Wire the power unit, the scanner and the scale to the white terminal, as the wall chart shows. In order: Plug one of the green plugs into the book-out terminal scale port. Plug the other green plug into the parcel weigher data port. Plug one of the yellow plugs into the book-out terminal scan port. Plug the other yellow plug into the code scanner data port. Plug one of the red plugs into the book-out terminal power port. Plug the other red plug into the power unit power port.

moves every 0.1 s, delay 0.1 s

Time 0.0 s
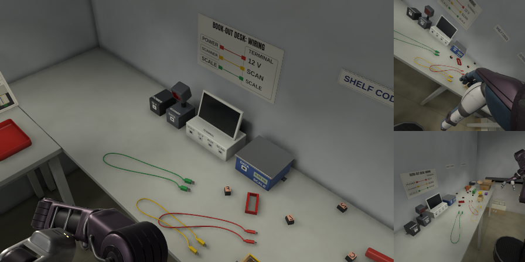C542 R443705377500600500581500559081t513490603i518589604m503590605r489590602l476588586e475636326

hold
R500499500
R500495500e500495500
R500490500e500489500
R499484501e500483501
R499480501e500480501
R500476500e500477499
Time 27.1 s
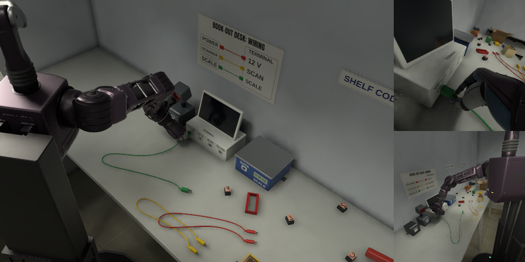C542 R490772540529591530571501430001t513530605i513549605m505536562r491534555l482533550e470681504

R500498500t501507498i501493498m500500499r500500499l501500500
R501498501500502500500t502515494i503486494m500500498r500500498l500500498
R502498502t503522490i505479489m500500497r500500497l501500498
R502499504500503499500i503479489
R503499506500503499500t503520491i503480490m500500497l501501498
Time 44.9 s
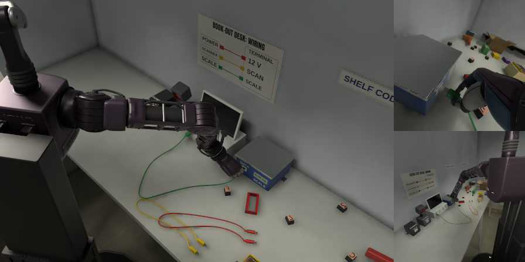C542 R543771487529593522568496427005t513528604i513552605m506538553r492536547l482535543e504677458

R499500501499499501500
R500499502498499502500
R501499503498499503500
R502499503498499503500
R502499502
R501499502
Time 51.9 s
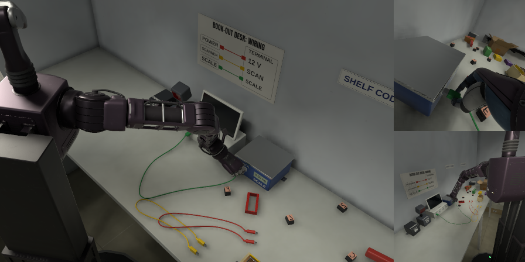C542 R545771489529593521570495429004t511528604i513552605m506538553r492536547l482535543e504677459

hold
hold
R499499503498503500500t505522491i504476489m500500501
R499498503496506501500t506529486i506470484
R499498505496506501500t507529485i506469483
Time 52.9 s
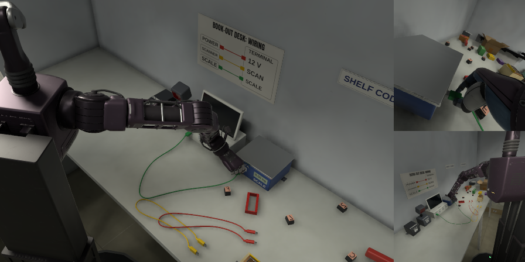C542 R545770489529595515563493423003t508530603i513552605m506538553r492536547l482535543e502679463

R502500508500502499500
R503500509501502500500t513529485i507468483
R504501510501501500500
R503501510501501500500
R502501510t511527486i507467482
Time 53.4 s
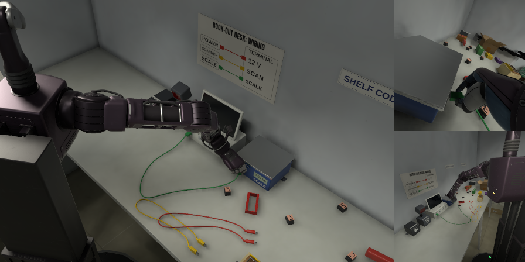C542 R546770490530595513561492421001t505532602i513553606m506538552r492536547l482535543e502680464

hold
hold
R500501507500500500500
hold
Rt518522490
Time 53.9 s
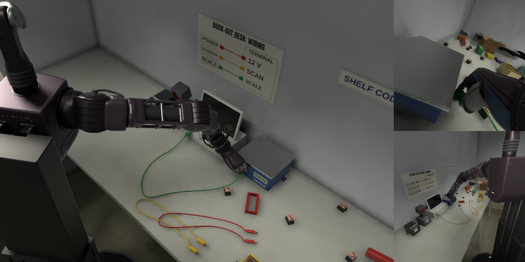C542 R547770491530595513560492420000t500536599i514551605m506538552r492536547l482535543e501680465

R499501505t518520491i505472485
R497501502501497500500t518518494i504475488
R495501499501495500500t518515495i503477490
R493500496500495500500t518515495i503479491
R492499494500496500500t516515495i502481492
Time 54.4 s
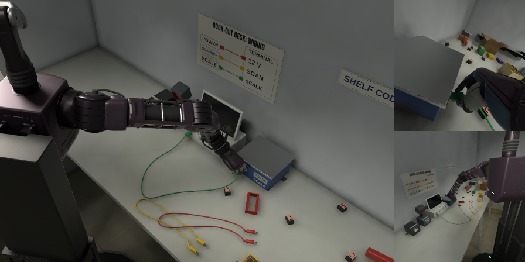C542 R546770490529594515563492423000t503532602i515551606m506538552r492536547l482535543e502679464

R492499493t513516495i501482493
R492499493t509517494i502483494
R492499492t505517494i501484494
R493499493t502517494i502485494
R495500495i502484494
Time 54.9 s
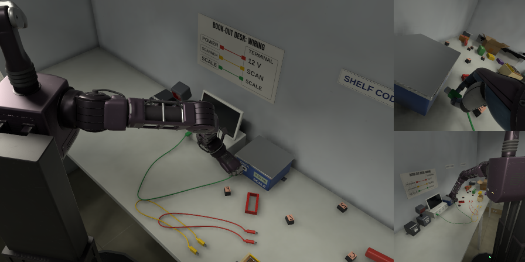C542 R542770487529594516565492424005t513528604i513552606m506538552r492536547l482535543e504677460

Rt501517494
hold
Rt502517494
R499499500t502517494
hold
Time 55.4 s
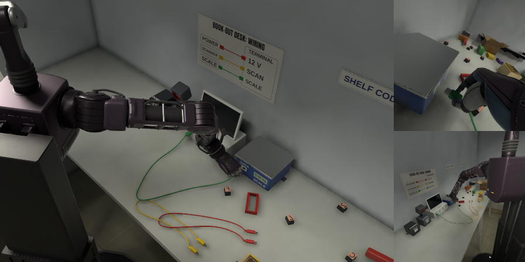C542 R542770486529594515565492424005t510528604i513552606m506538552r492536547l482535543e504677460

hold
hold
Rt503516494
R500499500500499500500
R501500501500496500500
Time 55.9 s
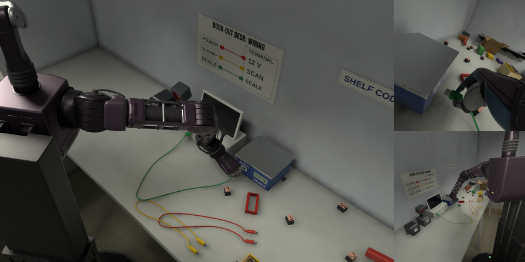C542 R542770486529594515565492424004t508528604i513552605m506538552r492536547l482535543e504677460

R503500502501494500500
R503501503501492500500
R503500502501492500500t503516495
R502500502501494500500
R502500501501495500500
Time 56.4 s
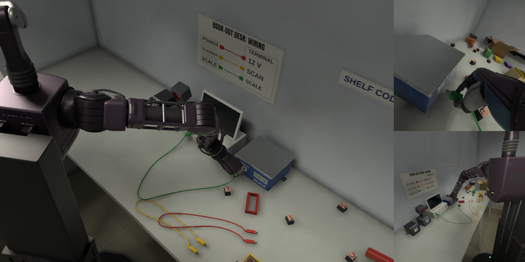C542 R544771488527594520574494433004t506529603i513552605m506538552r492536547l482535543e504677458

R501500501
R500499501500498500500
hold
R499499500
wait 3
R499500500501502499500
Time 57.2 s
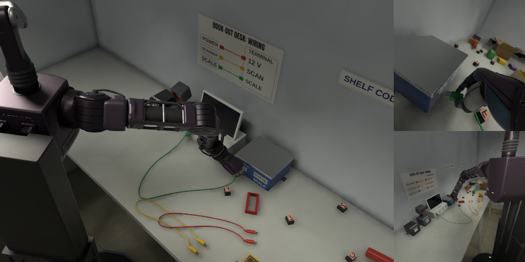C542 R544771488526594521576494435003t505529603i513552605m506538552r492536547l482535543e505676458

R499500500502505499500
R499500500502507500500
R499499500502507500500t506516494i503485495
R499499500502506500500
R499499500502504500500
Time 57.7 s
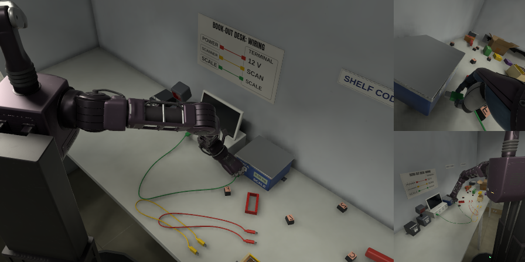C542 R544771488528593522570496428003t505530603i514552606m506538552r492536547l482535543e504677458

R499499500501503500500
R500499500501502500500
hold
hold
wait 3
R498499500500503500500e499500505
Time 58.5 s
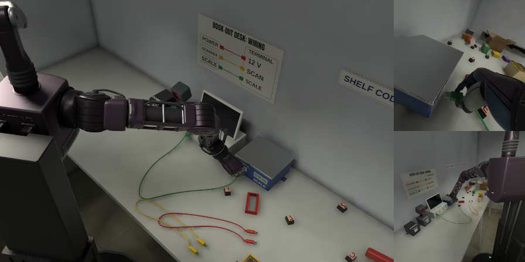C542 R545771488529593522567497426002t504531602i515552606m506538552r492536547l482535543e504677459

R498499500501506500500e498500506
R498499501502507500500t508514495
R498499500501507500500
R499499500501506500500
R499500500501505500500
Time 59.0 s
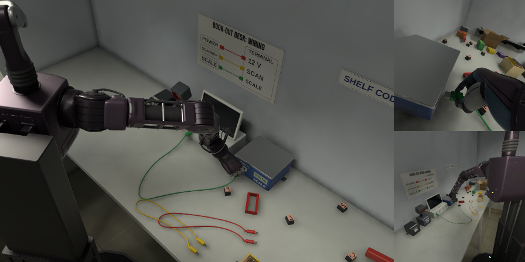C542 R545771488531593521558499419002t505530602i515552606m506538552r492536547l482535543e503678461

R499500500501503500500
R499499500500502500500
hold
hold
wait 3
R499499500501502500500
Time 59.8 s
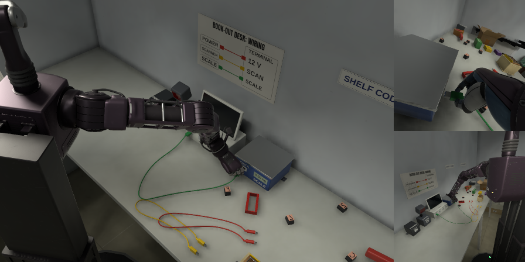C542 R545771488532593520555499417002t505530602i515552606m506538552r492536547l482535543e503678461

R499499500501505501500
R499499501501506501500
R500499501502505501500
R500499501502505500500t508515495i500485495
R500499501501505500500
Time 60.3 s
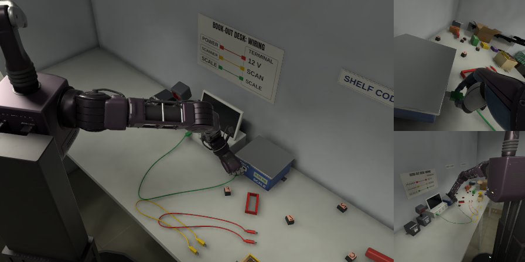C542 R545771489532593520549502413002t505530602i515552606m506538552r492536547l482535543e503678462

R500499502
R501499502
R501499502
hold
R500499501
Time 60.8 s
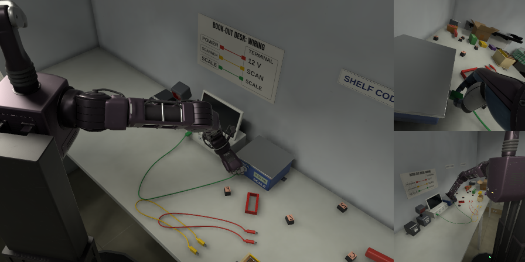C542 R546771490533593519546502411003t508530603i513553606m506538552r492536547l482535543e502679463

R501499502
R501499502501501500500t504516494i503484494
R501499502
R501500502
hold
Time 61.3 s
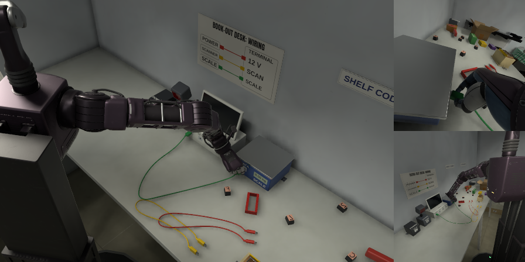C542 R546771490533592520545503411003t506531603i513554606m506538552r492536547l482535543e502679464

hold
hold
R499499501
R497499499
R496499497
R495499495
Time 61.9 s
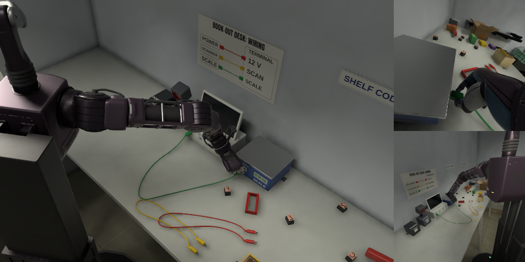C542 R546771490533592520545503411003t506531602i513554606m506538552r492536547l482535543e502679463

R495499496
hold
hold
hold
hold
R500499500500498500500
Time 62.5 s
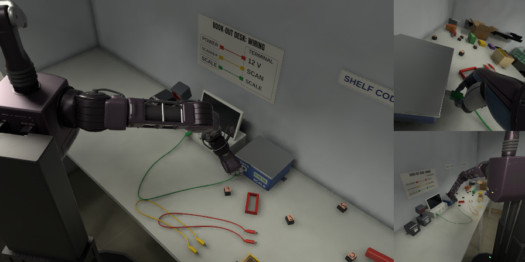C542 R545771489533592520545503411003t506531602i514554606m506538552r492536547l482535543e503679462

R500499501500495500500
R500499502500494500500
R500500502500494500500
hold
hold
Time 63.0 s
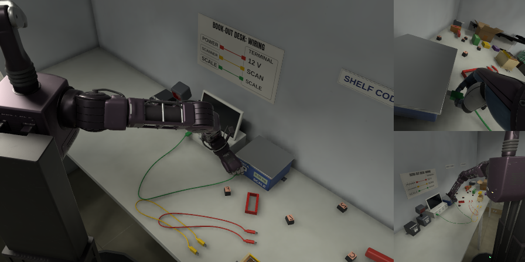C542 R545771490531592522551503414003t506531602i514554606m506538552r492536547l482535543e503678462

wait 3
R499498500
hold
R500498501
R501499501
hold
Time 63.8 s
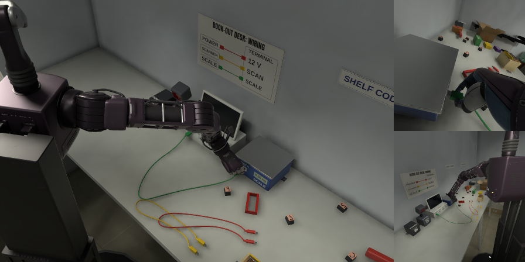C542 R545771490531592522552503415003t506531602i514554606m506538552r492536547l482535543e503678461

R500499501
R500499502
R501499502
hold
hold
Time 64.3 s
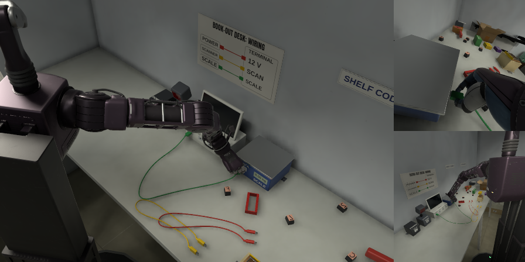C542 R546771490531592522552503415002t506531602i514554606m506538552r492536547l482535543e503678462

hold
R499500502500499500500t506522490i503476490m500500501
Rt508527487i505471487
R500500503500499500500t508527487i504470486
R501500505500499500500t508525487i503470485
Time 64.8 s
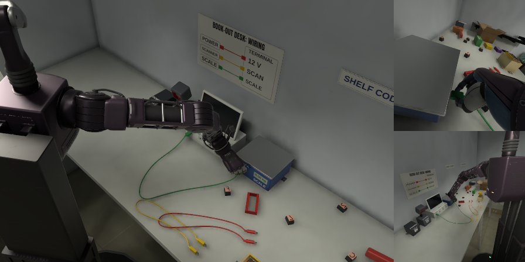C542 R546771490531593522553503415000t505533602i516554606m506538553r492536547l482535543e503678462

R501500505i505469485m500500499
R501500505
R500500506500499500500
R500500507t512523489
R499500507
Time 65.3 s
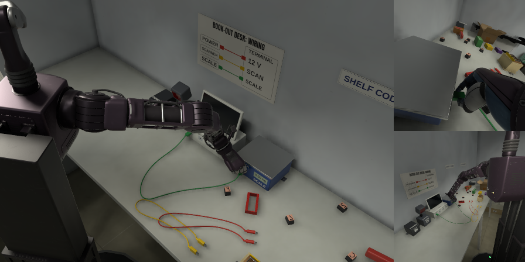C542 R548771491531593522553503415000t501535600i513554606m506538552r492536547l482535543e502679463

hold
hold
R498501507501497500500t514522489i505469485
R496501508501494500500
R496501509501493500500
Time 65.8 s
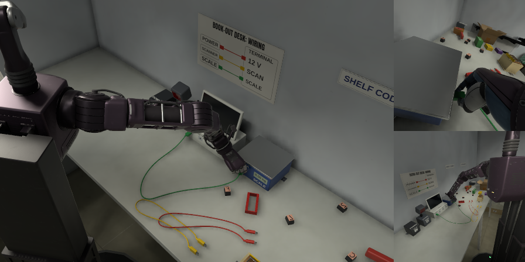C542 R548770491531593522555502416000t502535601i513554606m506538552r492536547l482535543e502679463

R496502509501493501500
R497502509501493501500
R498501510501494500500
R499501510501496500500
hold
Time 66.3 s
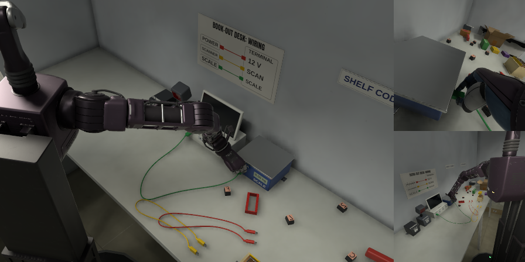C542 R547770492529592525562502422000t505534601i513556606m506538552r492536547l482535543e503678462

hold
R499500504t509518492i504474490
R499499500t503506498i501491498
R498500497500497500500t500499500i500501500
R495500496500496500500t500498500i500504500
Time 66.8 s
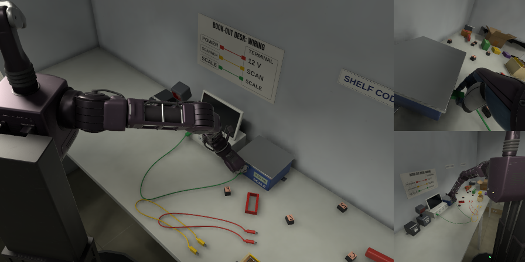C542 R547770491528592526563502422001t505533602i513556606m506538552r492536547l482535543e503678461

R493501494500496500500t500496500i500505500
R494500492500497499500t504491501i500503499m500499504r500499504l500498502
R494500492499496499500t506491502i500500499m500498506r500499503l500499502
R494500493499496499500i500497499m500499507r500498506l500498505
R494501493499497499500t504497502m500500505r500500503l500499503
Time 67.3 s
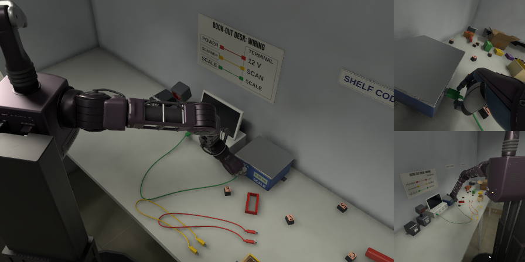C542 R545771489527592527568501427011t508525603i513561606m506537556r492535550l482534544e505676457

R495501494499497500500m500500504r500500503l501498503
R496500496m500500502r500500502l501499502
R497499498500499500500i500499500m500500502l501500501
Rl500500501
Rr500500501
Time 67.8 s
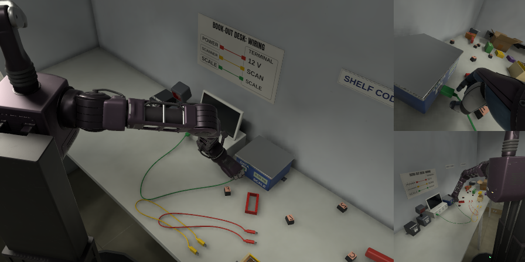C542 R543771486526593527571500430012t512522605i513558605m506536562r492534554l482532549e505676455

Rl500500501
hold
Rt501506500i500496500
R501500499
Rt501506500i500496500
R501500499t500505500i500495500
Rt500504500
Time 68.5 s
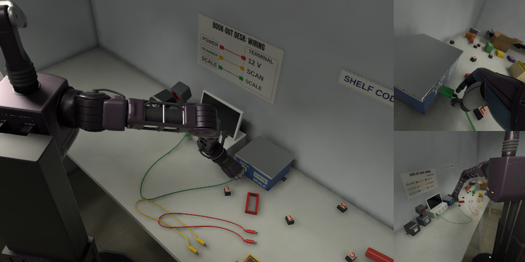C542 R544771486526593527571500430005t513527605i513554605m506536562r492534555l482532550e505676455

Ri500495500
Rt500505499i500496499
R499499501t501514495i502488495m500500498r500500499l500501499
R499499502t500500499i500499500m499500500r500499501l500500501
R499499504500502500500t500498500l500500501
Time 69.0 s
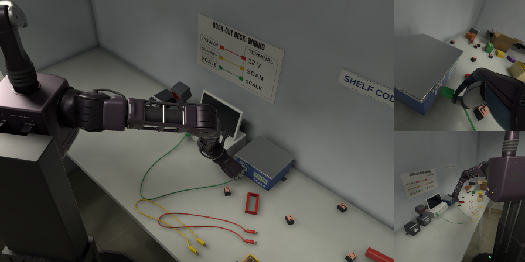C542 R544772486526593527571500430000t513533604i513548605m506536562r492534555l482532549e505676455

R500499506t501504499i501498499m500500501l500500501
R500500506500503500500t502511496i502491496m500500498r500500498l500500498
R502500507500503499500t503517494i503485494l501500498
R503500507500503499500t503517493i503483493m500500497r500500497
R503500509500503500500t504520491i504478490m500500497r500500497l501501498
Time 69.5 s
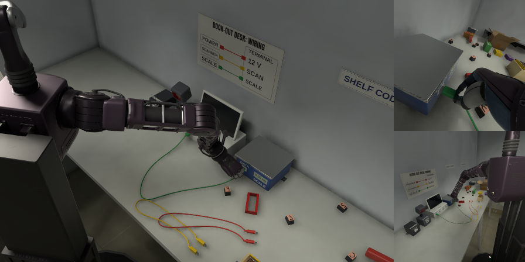C542 R544771487528593526568500427000t511534603i514549605m505536561r492533554l482533549e504677457

R503500510t504518492i503478490
R504499511501502500500t505516493i504480491m500500497r500500498l500500498
Rt505514494i504481492r500500498l500500498
R503499510t505512495i503483493m500500497r500500498
Rt505511496i503484494r500500498l500500498
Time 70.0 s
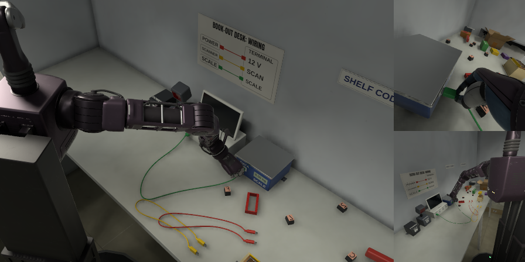C542 R544771488529593524564500423000t509537603i513550605m505537557r492533551l483533546e504678459

R503501509t505509496i503485494m500500498r500501498
R503502509t505509497i503485495m500501498l500501498
Rt505508497
R502501505500496499500t505509497r499501499
R499500499500494499500
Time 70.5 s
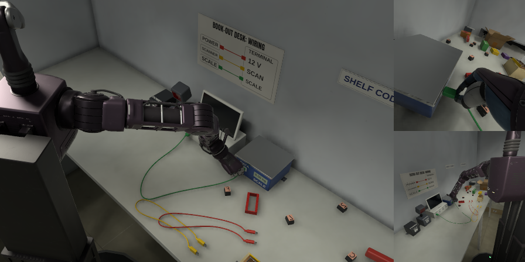C542 R545771489529593524564500423000t510537603i513551606m505538554r492534548l482534543e503678460

R498500497501493500500t504508497i502486495m500500499l500501500
R497500496501494500500t503508497i502488496r500501499
R497499497500496500500t502507498i501490497
Rt501504499i501494498m500500501
R498499498r500500501
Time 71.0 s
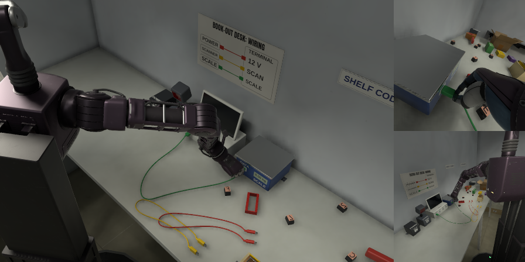C542 R544771488527592527571500430000t513535604i514549605m505538552r492536547l482535543e505676456

Rm500500502l500499501
Rt500504499i500496499m500500502r500500502l500499502
Rt499503499i500497499m500499503r500499502
Rm500500502
R499499500t499499500i500501500m500500502r500500502l500500501
Rt499493500i499506500m500500502r500500503l500500502
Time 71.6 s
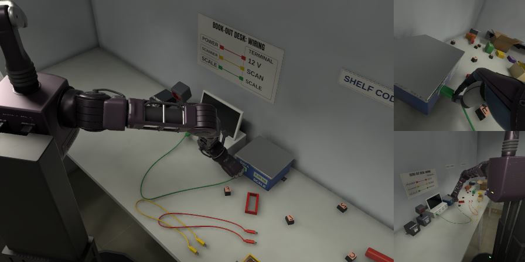C542 R544771487527593527571500430000t513533605i513548605m505537556r492535550l482534545e505676456

Rt499488500i499509500m500498504r500500503l501499504
R499499500i499508500m500498504r500500503
R500498500m500499503
R499495500r500500502l500500501
R497491498m500501501l500500501
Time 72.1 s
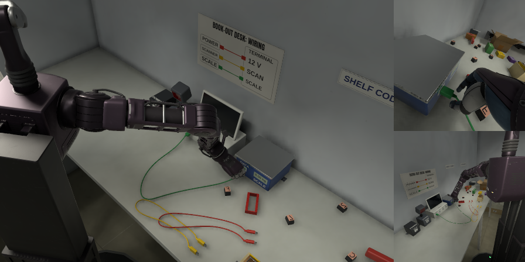C542 R544771487527593527571500430012t512522605i512557605m505535561r492535554l482533549e505676456

R495487496500501500500m500501501
R490484491501505501500r500499501
R484482486503509502500
R476483479504515502500
R468487472505521503500m500500501
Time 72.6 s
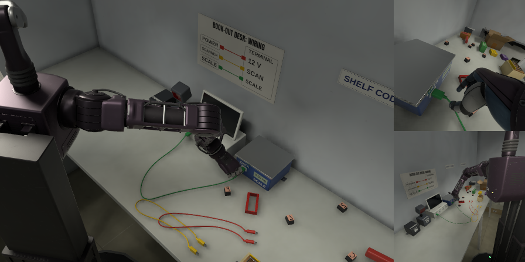C542 R538763482528592527562504422013t512521605i512557605m505536562r492534556l482533550e508670448

R463493467507525504500
R460496464508526503500
R463498466507524502500
R468500471505520502500
R475501479503514502500
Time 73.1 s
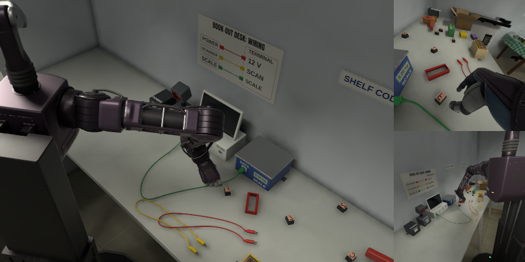C542 R522760467534590525529516406013t512521605i512557605m506536563r492534556l482533550e508667440

R483501486502509501500
R491500493
hold
hold
hold
hold
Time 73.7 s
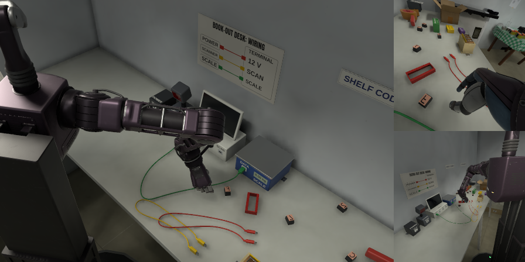C542 R516761462536590524518518403013t512521605i512557605m506536563r492534556l482533550e509666438

B499499500
B491496500
B478489501
B464482502
B457477502
B456478502
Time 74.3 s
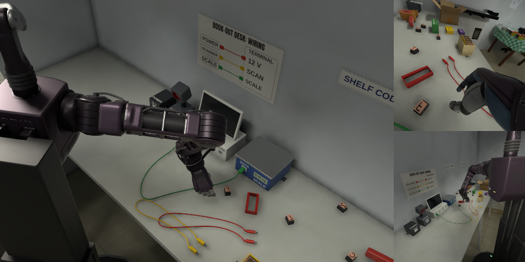C542 R519761452536590524518518403013t512521605i512557605m506536563r492534556l482533550e513666424

B465482502
B480490501
hold
hold
hold
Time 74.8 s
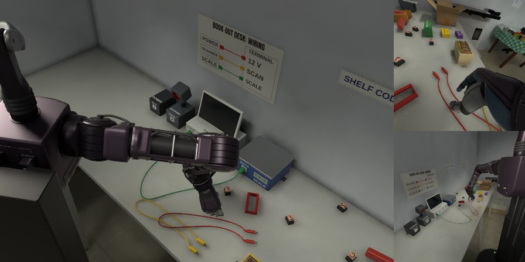C542 R523761437536590525519519404013t512521605i512557605m506536563r492534556l482533550e516666415

hold
hold
hold
hold
hold
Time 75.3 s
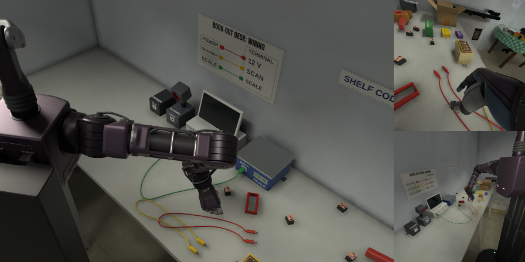C542 R523761438536590524519519404013t512521605i512557605m506536563r492534556l482533550e516666415

R491500495500505500500
R484500487500511500500
R476499481500518499500
R472499478501523499500
R468501476501527499500
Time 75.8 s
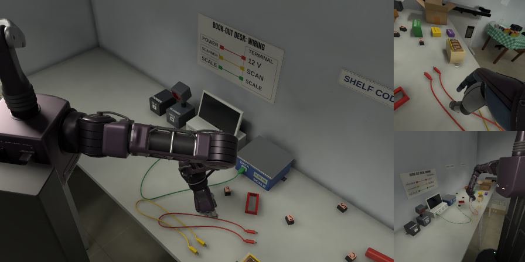C542 R518761434539590519505519402013t512521605i512557605m506536563r492534556l482533550e516666415

R467503474500529499500
R467505474500530499500
R468507475500530499500
R472510478500527500500
R476512482500522500500
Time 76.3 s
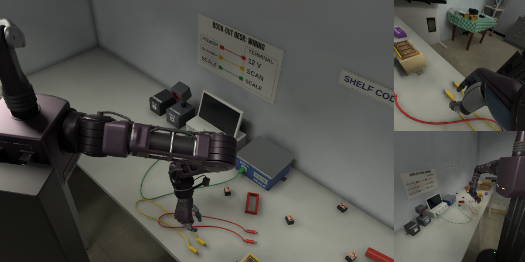C542 R502763421546589498458521412013t512521605i512557605m506536563r492534556l482533550e515668415

R482512486500516500500
R488510491500511500500
R493507495500507500500
R495505497500504500500
R497502498
